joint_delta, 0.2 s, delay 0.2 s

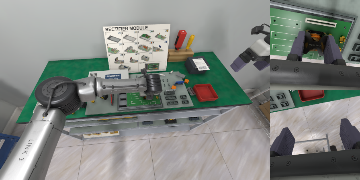R joints 102 68 -82 87 94 -109 20, 506 -495 282, 0 0 -100, 0 -100 0, 94. L joints 89 1 -101 85 70 -78 -92, 539 -101 71, 34 0 -94, 0 -100 0, 40. Torso joints 281. Camera 230 -6 587, 55 -5 -84, -9 -100 0

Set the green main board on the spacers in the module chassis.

L499500496502488504506460
